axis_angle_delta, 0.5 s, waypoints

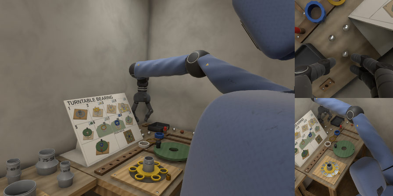R 1031 -22 95, -2 1 -100, 13 99 0, 34, tips 0 -31 176, 15 26 178, -15 25 178. Base. Camera -158 345 417, 94 -32 -15, -32 -95 4

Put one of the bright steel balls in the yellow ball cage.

position: 0.4 0.2 -3.0; rotation: -0.30 -0.95 -0.02 0.8; gripper: 3.2; thumb: 0.0 0.3 0.0; index: 0.0 -0.1 -0.1; middle: 0.0 -0.1 -0.1
base: 0.0 0.0 0.0
